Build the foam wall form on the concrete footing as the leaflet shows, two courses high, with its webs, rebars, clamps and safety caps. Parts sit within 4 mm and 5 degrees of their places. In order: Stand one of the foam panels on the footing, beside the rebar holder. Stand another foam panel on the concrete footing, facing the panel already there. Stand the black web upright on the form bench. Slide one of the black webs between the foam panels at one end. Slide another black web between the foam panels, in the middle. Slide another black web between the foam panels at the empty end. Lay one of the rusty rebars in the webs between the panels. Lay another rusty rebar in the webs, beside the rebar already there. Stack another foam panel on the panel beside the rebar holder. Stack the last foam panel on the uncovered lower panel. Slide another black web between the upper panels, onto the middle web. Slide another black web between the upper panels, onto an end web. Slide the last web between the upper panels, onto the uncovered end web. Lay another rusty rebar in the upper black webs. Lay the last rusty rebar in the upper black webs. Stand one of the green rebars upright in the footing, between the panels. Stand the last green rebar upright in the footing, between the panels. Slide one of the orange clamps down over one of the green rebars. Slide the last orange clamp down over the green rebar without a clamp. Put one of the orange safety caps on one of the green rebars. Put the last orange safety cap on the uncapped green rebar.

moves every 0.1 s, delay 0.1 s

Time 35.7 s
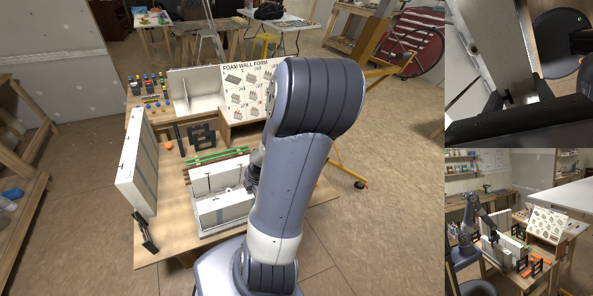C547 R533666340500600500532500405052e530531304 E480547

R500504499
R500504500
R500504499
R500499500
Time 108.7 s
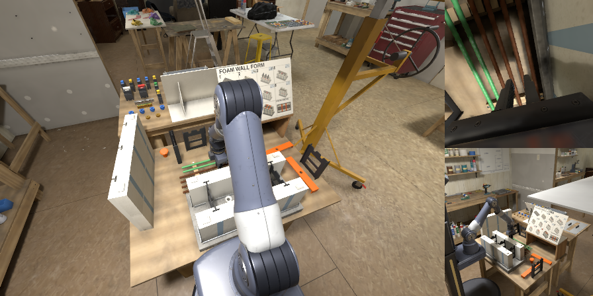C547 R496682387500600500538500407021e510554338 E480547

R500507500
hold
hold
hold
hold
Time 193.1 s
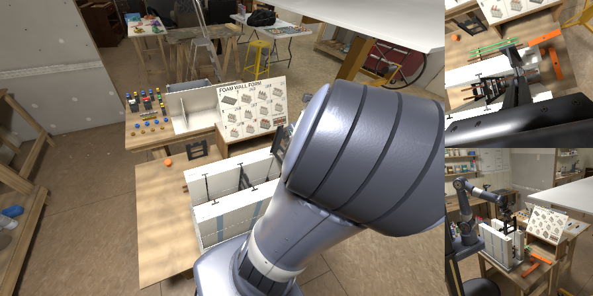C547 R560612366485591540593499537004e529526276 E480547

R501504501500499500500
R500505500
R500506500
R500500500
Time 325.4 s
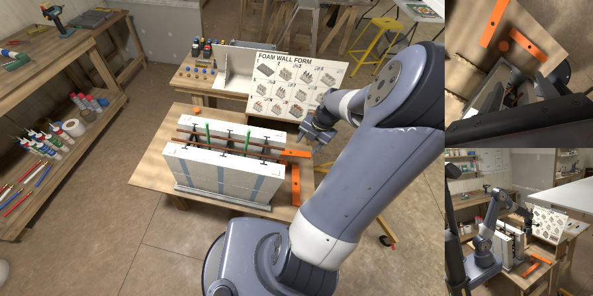C556 R589652354500600499573500432062e564535298 E513556

R522547501501483500500
R519548500500484499500
R516549500500485499500
R513550500500485500500
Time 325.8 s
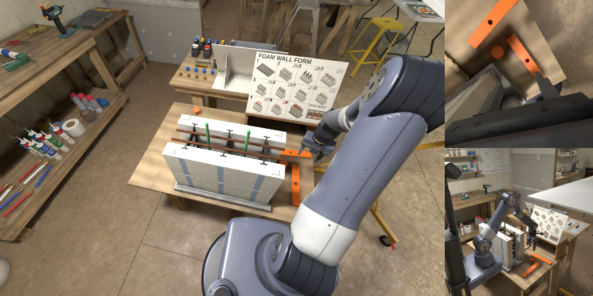C556 R596671355500600500586500450062e572544307 E513556

R510551500501485500500
R507550500501487500500
R505548500500489500500
R503541500500490499500
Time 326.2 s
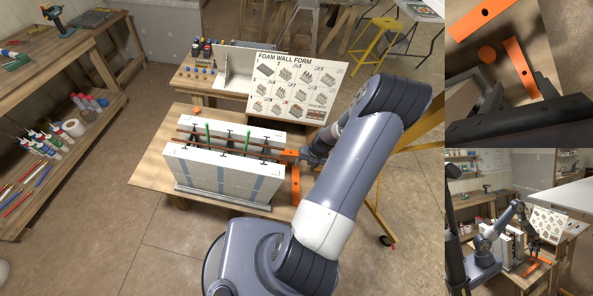C556 R601697355499600499596500471062e582562321 E513556

R501533499501492499500
R500523499501495500500
R500515499
R500507499500499500500
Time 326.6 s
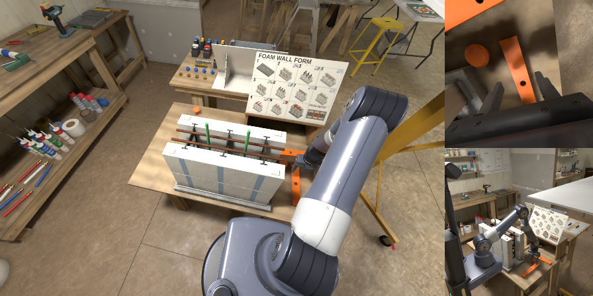C556 R601708355500600500598500479062e585571326 E513556

R500502499
hold
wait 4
R499499500
hold
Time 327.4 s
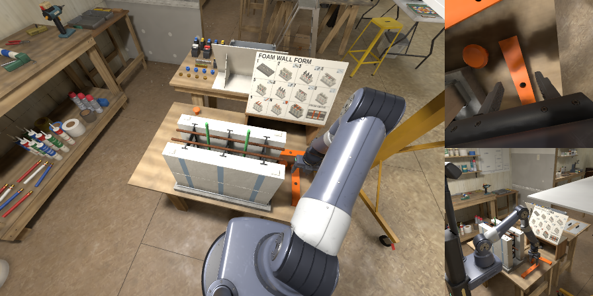C556 R601709355500600500598500480062e585572326 E513556

hold
hold
R500501499
R500503499
R500506499
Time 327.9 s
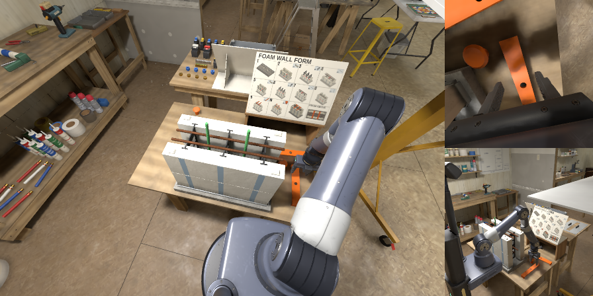C556 R601709355500600500598500480062e585572326 E513556

R499510499
R499514499
R499516499
R500518499
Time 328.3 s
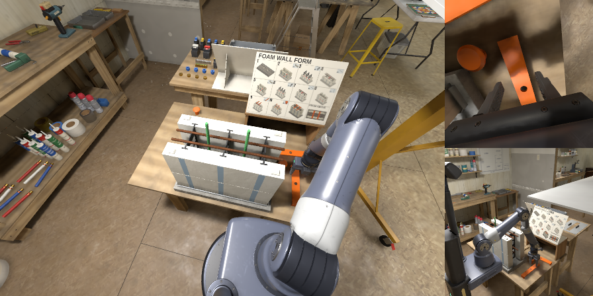C556 R601715355500600500598500480062e586577328 E513556

R500517500501499500500
R500514499
R500511499
R500507499
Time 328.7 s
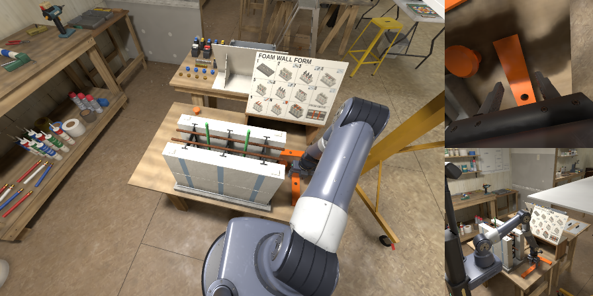C556 R601722355500600500598500481062e588583330 E513556

R500503499500500500460
R500501499500500500460
R500501500500500500460
R500500500500500499460
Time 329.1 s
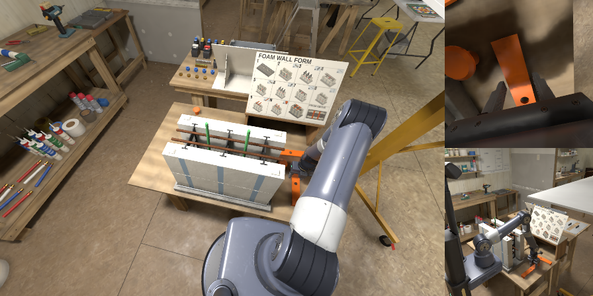C556 R601723355500600500598500481042e588584331 E513556

R500499499500500499460
R499499499500500500490
R500499499500500500490
R500499500500500500490
hold
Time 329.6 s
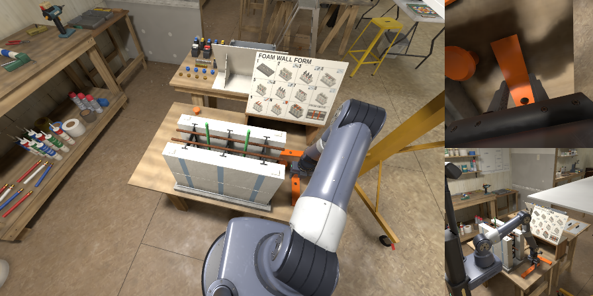C556 R601723355500600500598500481039e588584331 E513556

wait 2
R500494499
R500487499
R500477499
R499467499
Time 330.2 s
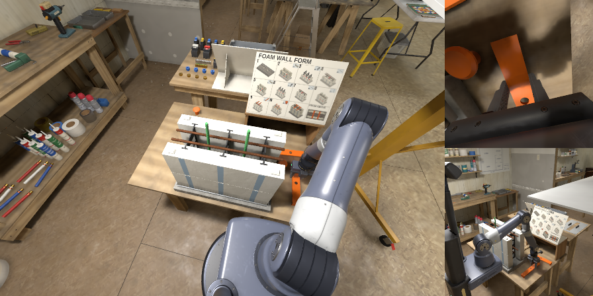C556 R601720355500600500598500481039e587579329 E513556

R499457499
R498451499
R496447499
R494446499
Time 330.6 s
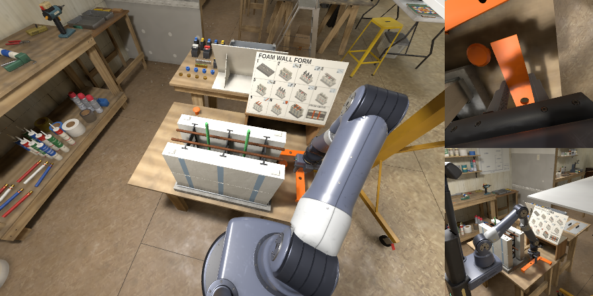C556 R600700355500600500598500481039e582562321 E513556

R492447500500501500500
R490447501
R487447500
R485449501
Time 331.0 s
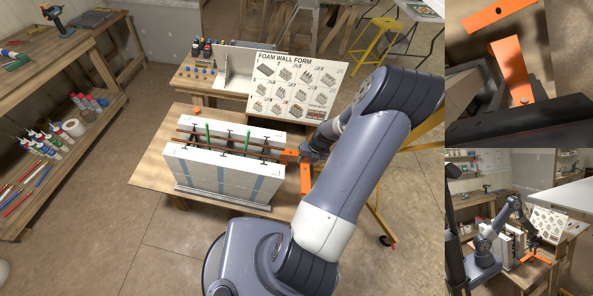C556 R596676355501600501598499480039e573546310 E513556

R482450501
R479451502
R477452502
R474453503
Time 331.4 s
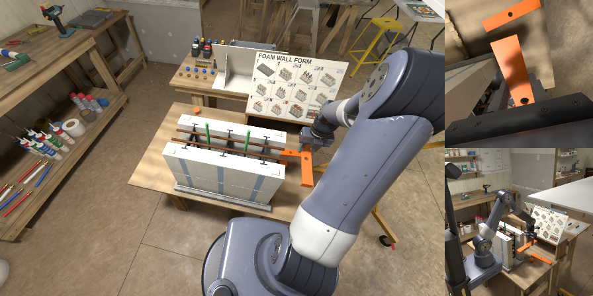C556 R588654356501600500598499480039e563535298 E513556

R470455503500501501500
R468457503
R465460503
R463462504
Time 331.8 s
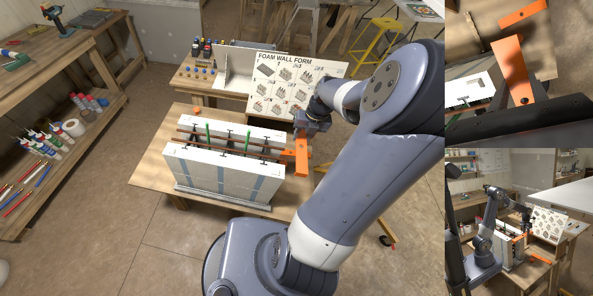C556 R574635358500600501598500479039e554529288 E513556

R460464505
R458468505
R456470505
R454472505
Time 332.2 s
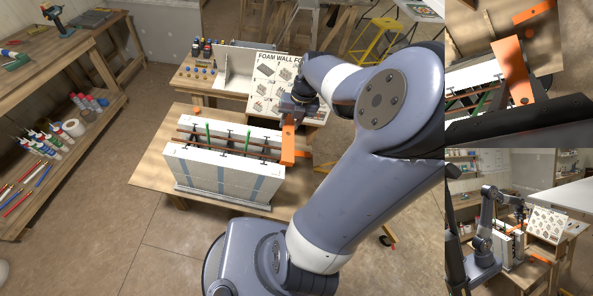C556 R556620360501600500598500479039e548527282 E513556

R453474505
R452476505
R453478506
R452479506500501501500
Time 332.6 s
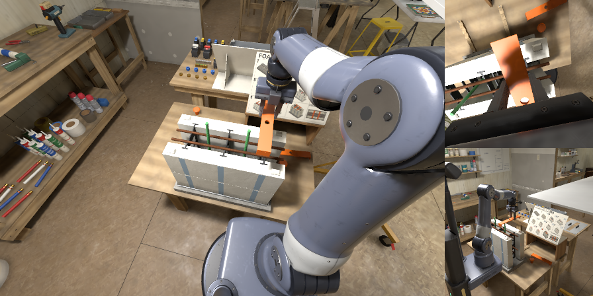C556 R535608362501600500598499479039e543527281 E513556

R451481506
R450482505
R450486505
R450490506
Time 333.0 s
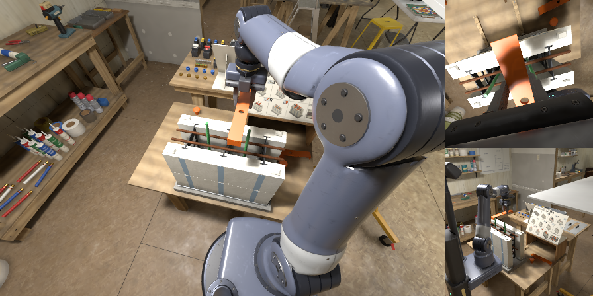C556 R513600365500600500598500478039e537529285 E513556

R454497506
R460505504
R471514503
R481522502
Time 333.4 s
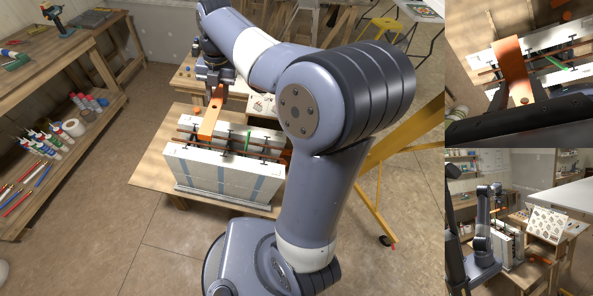C556 R493601367500600500598500478039e529532291 E513556

R491527500
R498529499
R501523499
R501515499
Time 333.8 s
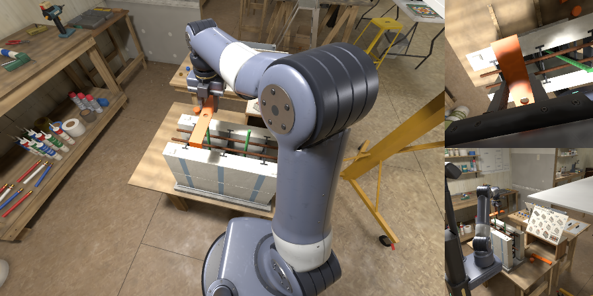C556 R490613367500600500598500478039e527534294 E513556

R501507499
hold
hold
hold
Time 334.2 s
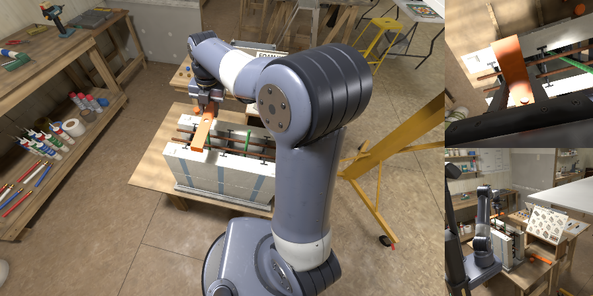C556 R490616367500600500598500478039e527534294 E513556

hold
hold
R502499499
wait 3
R501500499
R501501500
R501502500
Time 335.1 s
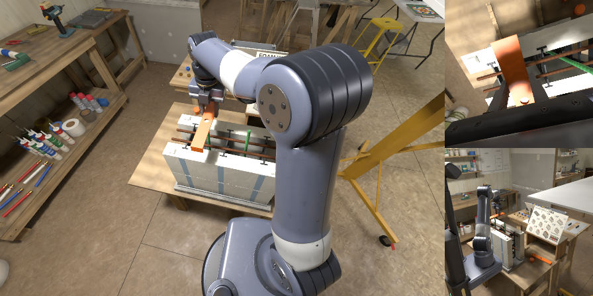C556 R490616367500600500598500478039e527534294 E513556

R501502500
R501503500
R501504500
R501504499
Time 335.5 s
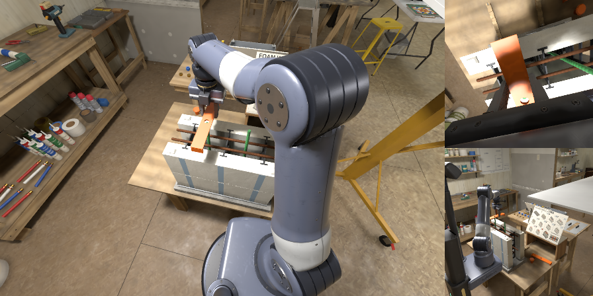C556 R490618368500600500598500478039e527535295 E513556

R501504499
R501504499
R502504499
R502504499
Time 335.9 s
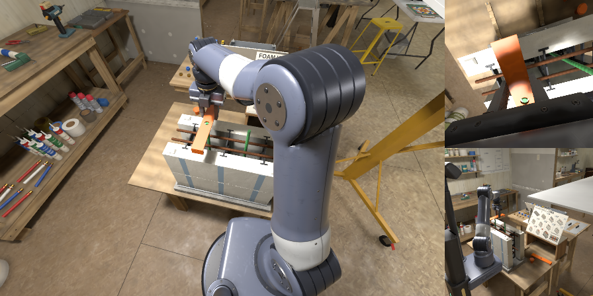C556 R490620368500600500598500478039e526535296 E513556

R501504499
R501503499
R501502499
R501501499
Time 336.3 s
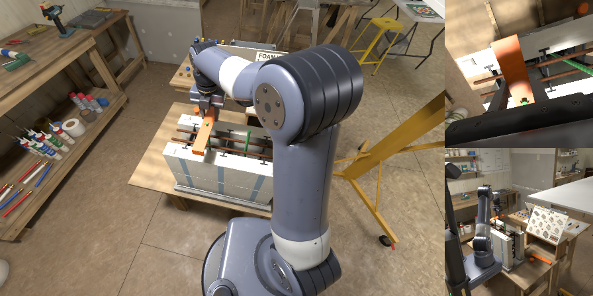C556 R490622368500600500598500478039e526535296 E513556

hold
hold
R501501499
R501504499
R501509500
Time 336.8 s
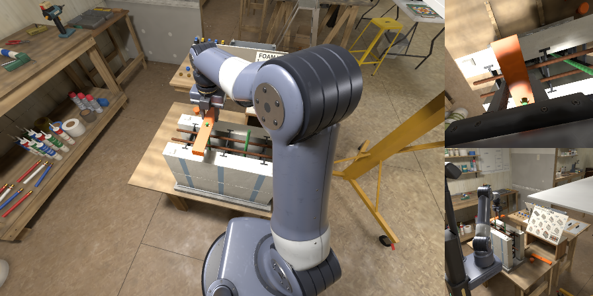C556 R490623368500600500598500478039e526535296 E513556

R501513500
R501518500
R501522500
R501524501500500500500
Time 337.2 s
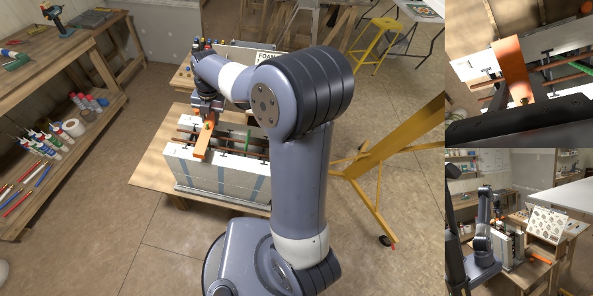C556 R490630368500600500598500478039e525537299 E513556

R502524500
R502520499
R501515499
R500510499
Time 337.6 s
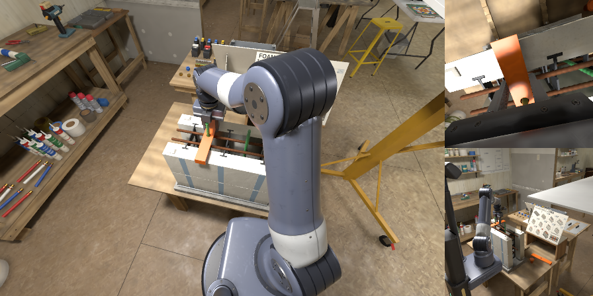C556 R490640369500600500598500478039e523540303 E513556

R500505499
R501502499
hold
hold
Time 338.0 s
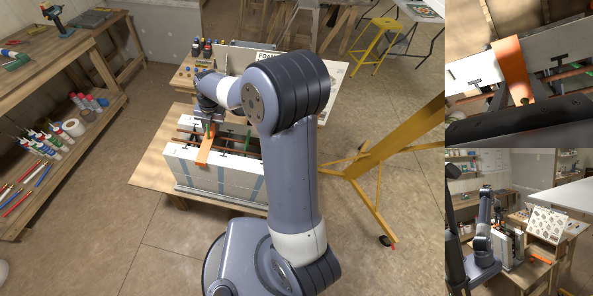C556 R490642368500600500598500478039e523540303 E513556

hold
R501500499
R501501499
R501502499
R501499499
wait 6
R500499498
hold
hold
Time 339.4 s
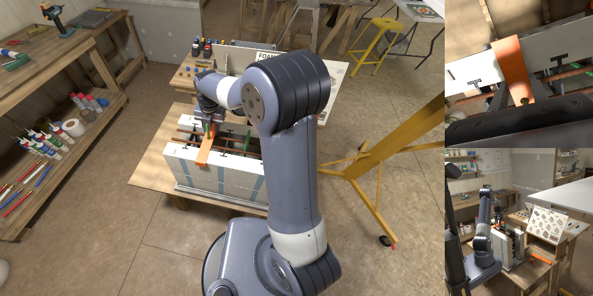C556 R490642368500600500598500478039e523540303 E513556

R501499499500500500523
hold
hold
hold
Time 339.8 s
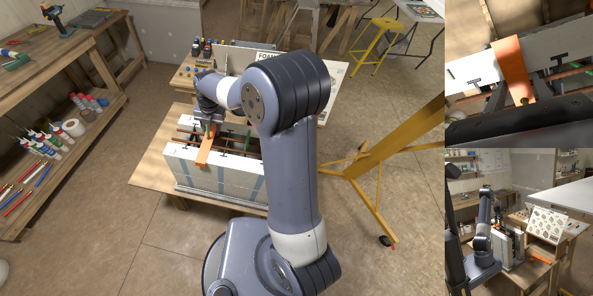C556 R490642368500600500598500478058e523540303 E513556

hold
hold
R500493499
R501486499
R501478499500501500500
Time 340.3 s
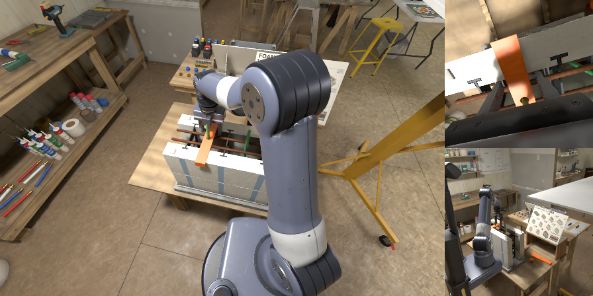C556 R490640368500600500598500478062e523539302 E513556

R503472499500502500500
R510471501500504500500
R519475503500506500500
R531482505500508500500
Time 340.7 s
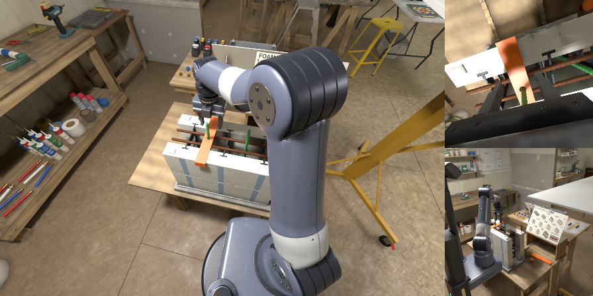C556 R492629369500600500596500474062e527536298 E513556

R541488507500509500500
R549495509500511500500
R552501509500512500500
R552506509500513500500
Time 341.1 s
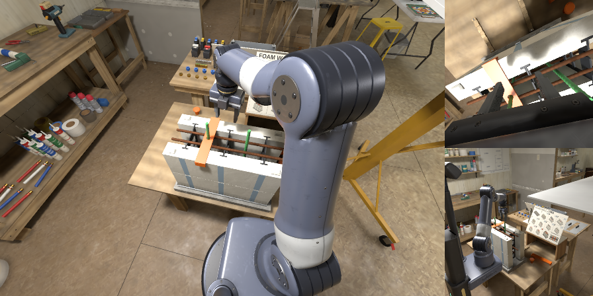C556 R511625373500600500591500459062e535534298 E513556

R552509510500514500500
R553512510500515499500
R552513509500515499500
R552514509501516500500
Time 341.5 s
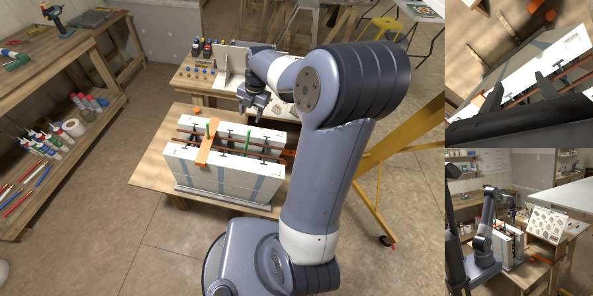C556 R533630377500600499580500441062e543536302 E513556

R552515509501516500500
R551516509500516499500
R550517510500516499500
R550519509500517500500
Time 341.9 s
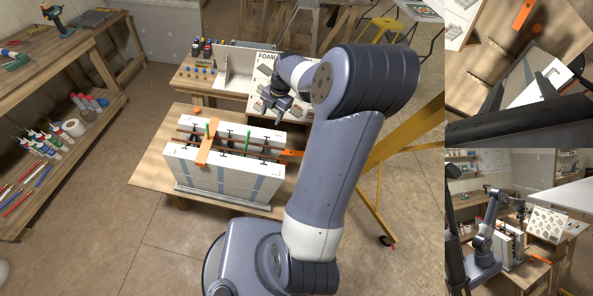C556 R556637382500600500563500423062e552540308 E513556

R548520508500516500500
R547523509501516499500
R546526509501516499500
R544529508500516500500
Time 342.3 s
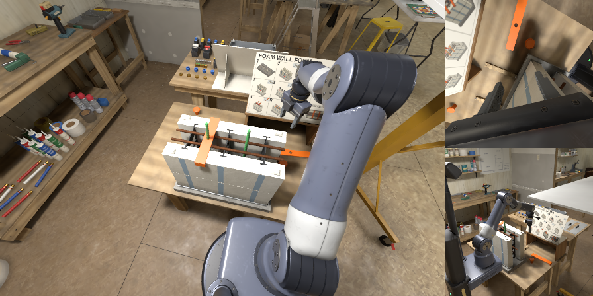C556 R577647387500600500542500409062e562548316 E513556

R542532507500516500500
R539535507501515499500
R536537506501514499500
R533541506501514500500
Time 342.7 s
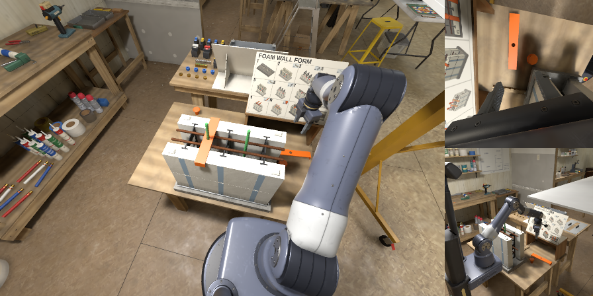C556 R595662390500600500519500402062e572560324 E513556

R529544505500514500500
R524546504500513499500
R520548503501511499500
R515549502501510500500
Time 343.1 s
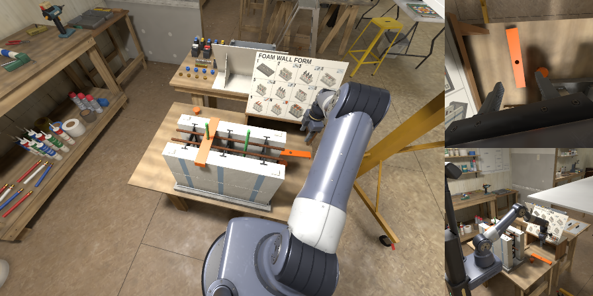C556 R607682393500600499499499400062e580576331 E513556

R511548502501509500500
R506542501501506499500
R503535500
R501524500500500500500
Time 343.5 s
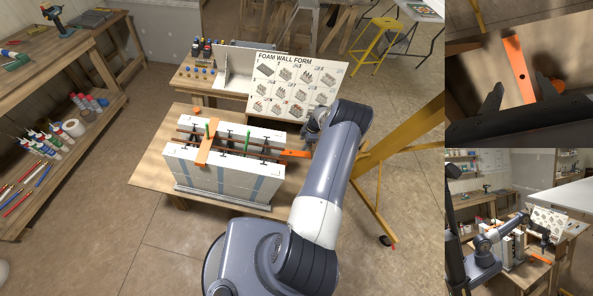C556 R611703394500600500487500401062e584591335 E513556

R500515499
R500507499
hold
hold
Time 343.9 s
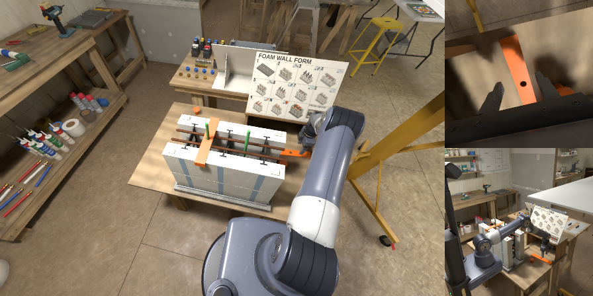C556 R611709394500600500488500401062e584594336 E513556

hold
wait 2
R498499500
hold
hold
